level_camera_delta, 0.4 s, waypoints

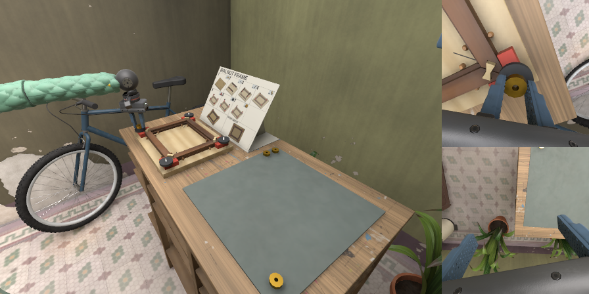R 317 35 248, 0 100 0, -77 0 64, 110. L -396 446 896, 0 100 0, -100 0 7, 27. Base. Camera 519, -1 54 84, 100 3 0

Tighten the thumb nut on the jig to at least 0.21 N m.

R500501499500500500500 L500500499500574500511 B500500501
